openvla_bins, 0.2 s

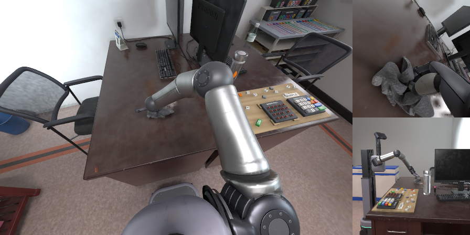R -110 -39 710, 0 57 82, 3 -82 57, 0, tips 14 41 101, 20 48 105, 3 44 104, -10 42 103. Base. Camera 572, 0 -57 -82

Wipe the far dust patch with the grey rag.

134 118 136 127 128 129 0 128 128 128 128 128 128 128 128 128 128 128 128 128 128 128
